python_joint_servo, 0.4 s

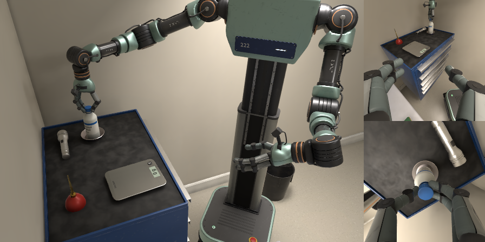R joints 11 63 69 -119 91 -119, 420 -649 151, 0 -1 -100, 19 -98 1, 18, tips 0 -17 143, 12 16 145, -12 19 145. L joints 26 2 79 70 -99 7, 541 42 213, -5 -91 -40, -99 9 -8, 85, tips 0 52 145, 12 -50 146, -12 -50 146. Torso joints 939. Camera 1272 130 808, -77 -32 -55, -38 92 1
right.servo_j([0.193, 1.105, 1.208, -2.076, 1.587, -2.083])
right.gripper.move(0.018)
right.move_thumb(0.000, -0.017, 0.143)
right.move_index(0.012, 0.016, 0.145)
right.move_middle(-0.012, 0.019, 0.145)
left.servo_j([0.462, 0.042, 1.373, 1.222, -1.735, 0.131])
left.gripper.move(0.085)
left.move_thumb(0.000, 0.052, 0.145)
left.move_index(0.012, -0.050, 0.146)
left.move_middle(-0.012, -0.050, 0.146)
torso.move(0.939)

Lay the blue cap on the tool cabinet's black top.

right.servo_j([0.183, 1.096, 1.189, -2.074, 1.571, -2.756])
right.gripper.move(0.003)
right.move_thumb(0.000, 0.012, 0.127)
right.move_index(0.012, -0.006, 0.136)
right.move_middle(-0.012, -0.005, 0.135)
left.servo_j([0.466, 0.037, 1.369, 1.215, -1.735, 0.131])
left.move_index(0.012, -0.051, 0.146)
